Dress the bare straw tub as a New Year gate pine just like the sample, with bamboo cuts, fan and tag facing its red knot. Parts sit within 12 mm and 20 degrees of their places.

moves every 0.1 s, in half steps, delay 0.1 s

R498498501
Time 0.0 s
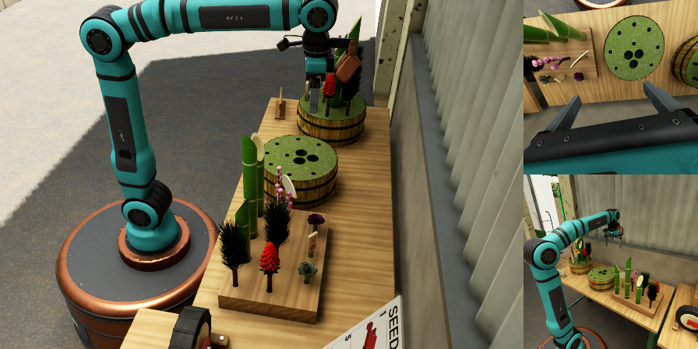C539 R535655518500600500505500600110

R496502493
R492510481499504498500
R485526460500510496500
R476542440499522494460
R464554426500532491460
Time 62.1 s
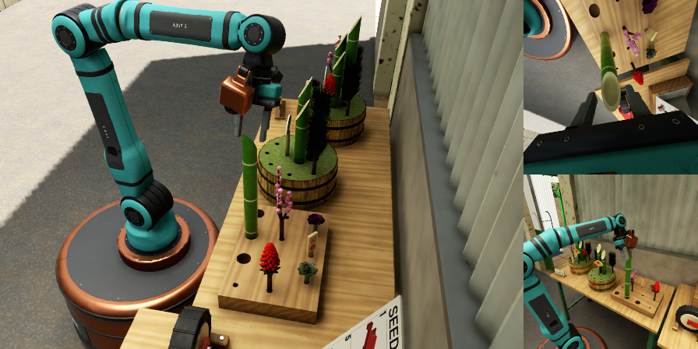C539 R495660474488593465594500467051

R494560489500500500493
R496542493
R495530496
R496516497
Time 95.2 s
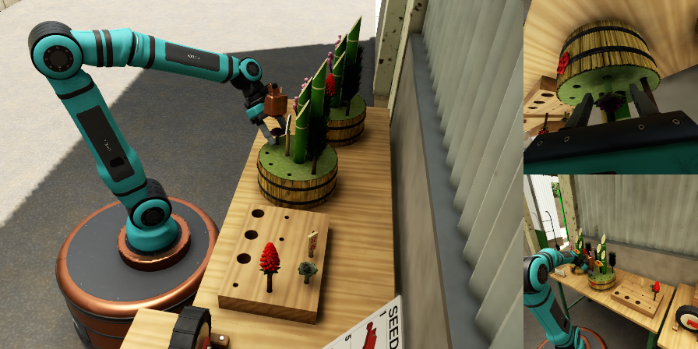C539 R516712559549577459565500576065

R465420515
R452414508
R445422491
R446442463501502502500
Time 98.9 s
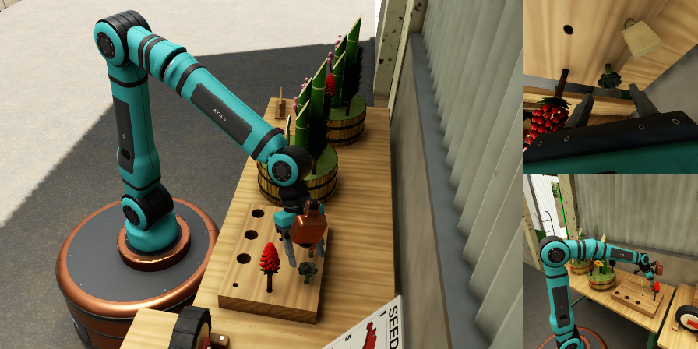C539 R530716433520588458591500542065

R506550490500500500496
R506552490
R504548491
R503536494499500498496
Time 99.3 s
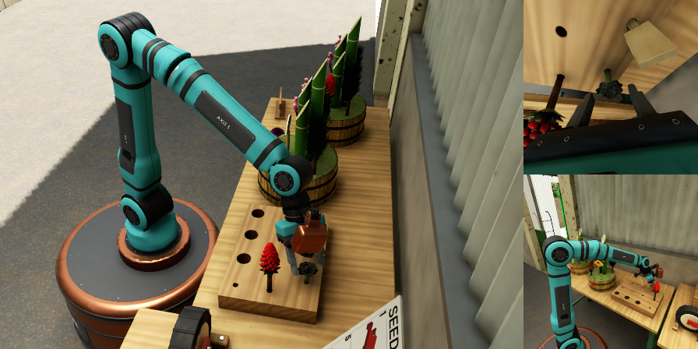C539 R531724431519589458591500542061

R500524496
R499514498500500500497
hold
hold
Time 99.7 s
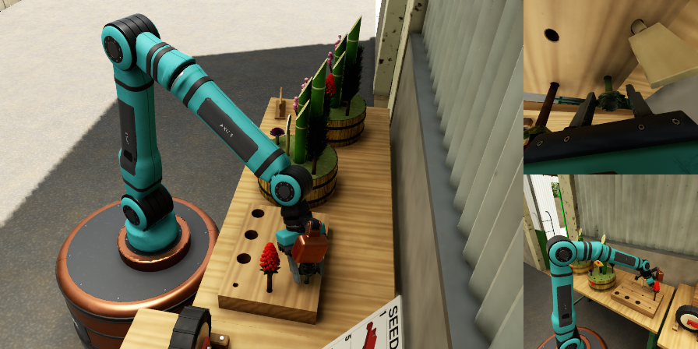C539 R531729431520588458591500542054

R498498501500500500496
R498496501
R498496501499500498496
hold
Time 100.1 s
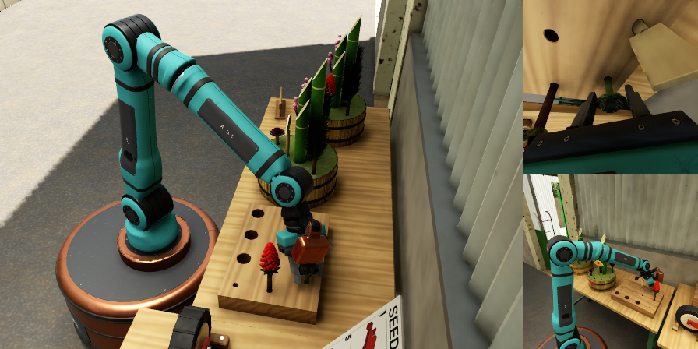C539 R531729430520589458591500542049

R499496503500500500496
hold
hold
R498498501
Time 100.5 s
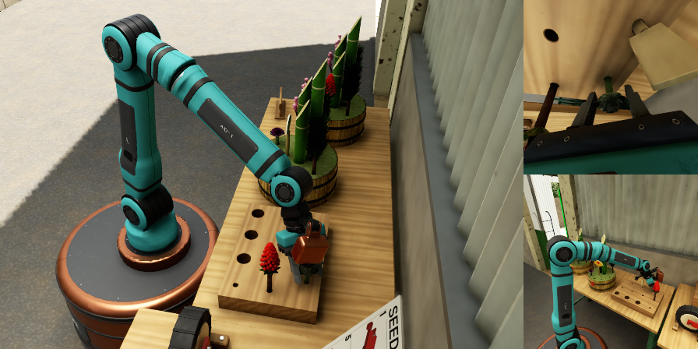C539 R531729431520589458591500542049

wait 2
R498486501
R498474501
R498458501
R499446503
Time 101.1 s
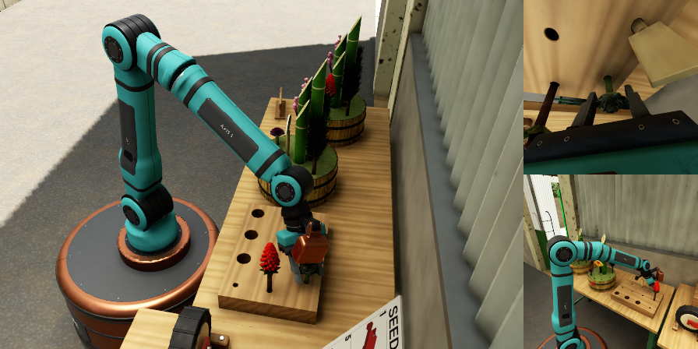C539 R531727430520589458591500542049

R499436503
R497428506
R491430525
R481436549
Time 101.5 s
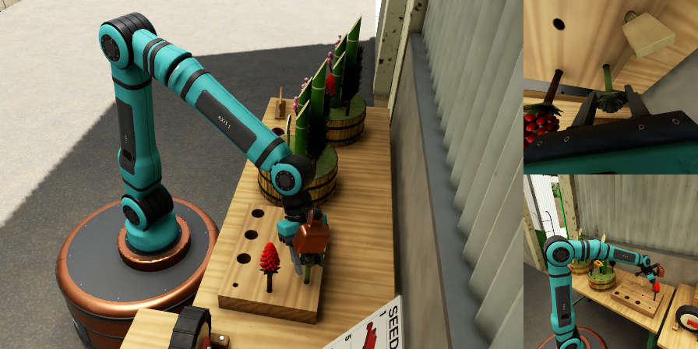C539 R531717431520589458591500542049

R469440581497498499500
R455442602497496499500
R442446616500490500500
R434450620502484499500
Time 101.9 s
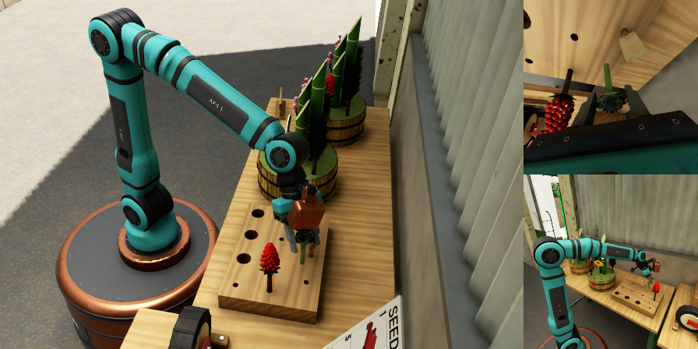C539 R526708443520588457590500543049

R425454618503476501500
R421456618500472500500
R416462617501468502500
R416466618500466500500
